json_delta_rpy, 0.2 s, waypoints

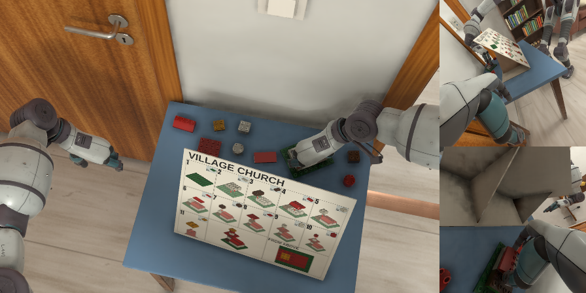R 690 -210 53, 28 1 -96, -10 99 -2, 37, tips 21 18 153, 22 95 154, 9 56 79. L 809 339 96, 1 0 -100, 40 92 0, 50, tips 21 -10 153, 21 -106 155, 9 -54 93. Base. Camera 227 138 1449, 37 -8 -93, -28 -96 -2

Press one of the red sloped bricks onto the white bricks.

{"right": {"position": {"x": -4.4, "y": -0.8, "z": -12.0}, "rotation": {"roll": -0.1, "pitch": 0.1, "yaw": -0.1}, "grip": 0.18, "thumb": {"thumb_x": 3.4, "thumb_y": 38.0, "thumb_z": -9.1}, "index": {"index_x": 5.0, "index_y": -36.7, "index_z": -9.5}, "middle": {"middle_x": 0.0, "middle_y": -0.9, "middle_z": 0.8}}, "left": {"position": {"x": 0.4, "y": 0.1, "z": -0.2}, "rotation": {"roll": 0.0, "pitch": 0.1, "yaw": 0.0}, "thumb": {"thumb_x": -0.2, "thumb_y": 0.3, "thumb_z": 0.1}, "index": {"index_x": 0.5, "index_y": -0.3, "index_z": 0.0}, "middle": {"middle_x": 0.0, "middle_y": 0.1, "middle_z": -0.7}}, "base": {"forward": 0.0, "left": 0.1, "turn_left": 0.0}}
